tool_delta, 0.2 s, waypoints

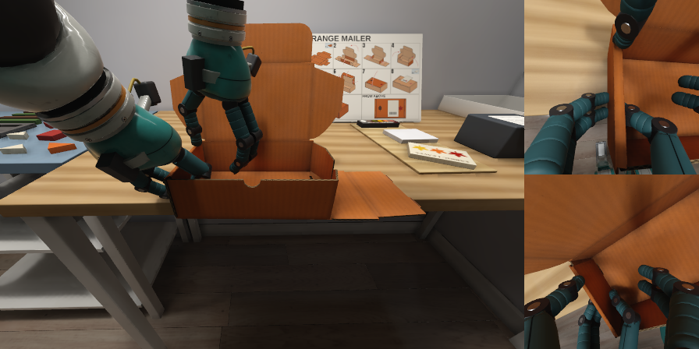R -72 127 281, -16 97 16, 84 22 -50, 73, tips 0 -46 145, 12 44 147, -12 44 146. L -117 172 241, 14 86 49, 99 -12 -7, 4, tips 0 11 143, 12 -10 145, -12 -10 145. Base. Head 0 32. Camera 999, 0 53 85, 100 0 0

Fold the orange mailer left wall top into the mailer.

R503511516499499497501t500500500i500500500m500500500 L499499502500500500496t500478488i500517492m500516493 B500500500
